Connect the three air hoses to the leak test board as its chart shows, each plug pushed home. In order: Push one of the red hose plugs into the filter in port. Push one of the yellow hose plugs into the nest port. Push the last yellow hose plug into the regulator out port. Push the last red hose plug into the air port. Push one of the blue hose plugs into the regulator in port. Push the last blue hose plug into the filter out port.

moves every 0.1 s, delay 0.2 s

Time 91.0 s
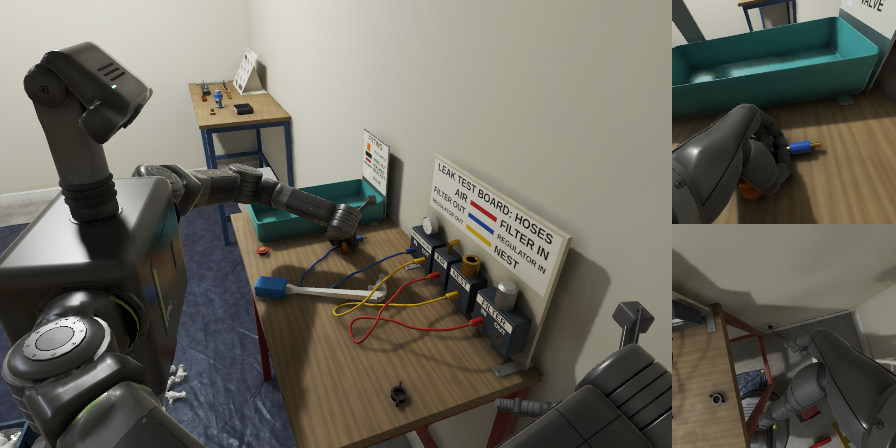C529 R565619333459572555579559482096t515488623i521606624m504606625r487607622l472604602e493587280 L511671521537589526557500418000t518461605i519450607m507457566r490459558l479460553e433614509

L499491499l500499499
L499485500t501488493i502512492m500499498r500499499e505492501
L499479500t501492496i502508495m500499498r500499498l500499499
L500474500m500499499
L500464498r500499499
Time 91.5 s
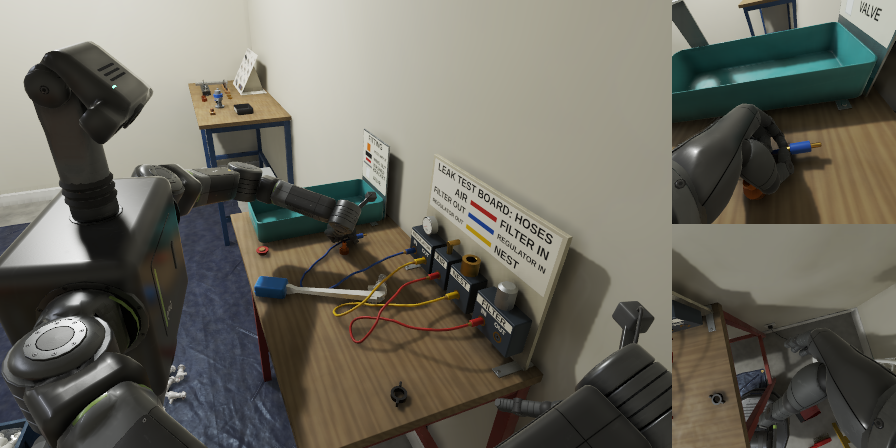C529 R565619333459572555579559482096t515488623i521606624m504606625r487607622l472604602e493587280 L511667521537589526557500418000t518461605i520450607m507455563r490458556l478458551e433612510

L502449496499500499500
L505437492497500498500t501491496
L509435487494500497500e514481499
L514437482490500495500t501489494i502510493e518480497
L518440478486500492500t502487493i503512492e520480495
